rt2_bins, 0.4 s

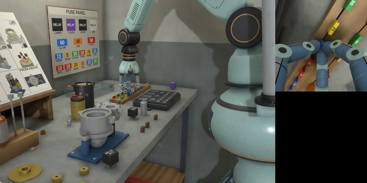R 468 -151 33, 1 -1 -100, 100 1 1, 0, tips 0 -9 144, 4 5 144, -5 5 144. Base. Camera -36 836 329, 41 -88 -26, -91 -42 0

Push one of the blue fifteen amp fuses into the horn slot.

0 120 131 148 128 128 128 177 128 128 128 128 128 128 128 128 128 128 128 128
